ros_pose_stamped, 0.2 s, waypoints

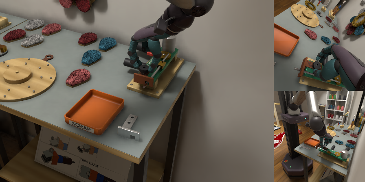R 600 -79 81, 0 0 -100, -6 100 0, 28, tips 16 25 124, 24 68 125, 7 69 126, -10 42 57, -22 41 51. Base. Camera 24 -483 519, 64 48 -60, 62 -79 4
pose: {position: {x: 0.6000, y: -0.0789, z: 0.0805}, orientation: {x: 0.032, y: -0.999, z: 0.001, w: 0.002}}
gripper: {position: 0.0282}
thumb: {thumb_x: 0.0157, thumb_y: 0.0248, thumb_z: 0.1242}
index: {index_x: 0.0235, index_y: 0.0676, index_z: 0.1249}
middle: {middle_x: 0.0065, middle_y: 0.0685, middle_z: 0.1258}
ring: {ring_x: -0.0102, ring_y: 0.0425, ring_z: 0.0567}
little: {little_x: -0.0219, little_y: 0.0415, little_z: 0.0514}
base: {forward: 0.0000, left: 0.0000, turn_left: 0.000}

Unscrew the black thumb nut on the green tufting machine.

pose: {position: {x: 0.6000, y: -0.0790, z: 0.0809}, orientation: {x: -0.262, y: -0.965, z: 0.000, w: -0.002}}
gripper: {position: 0.0296}
thumb: {thumb_x: 0.0158, thumb_y: 0.0243, thumb_z: 0.1243}
index: {index_x: 0.0235, index_y: 0.0677, index_z: 0.1249}
middle: {middle_x: 0.0065, middle_y: 0.0697, middle_z: 0.1258}
ring: {ring_x: -0.0102, ring_y: 0.0405, ring_z: 0.0637}
little: {little_x: -0.0209, little_y: 0.0395, little_z: 0.0574}
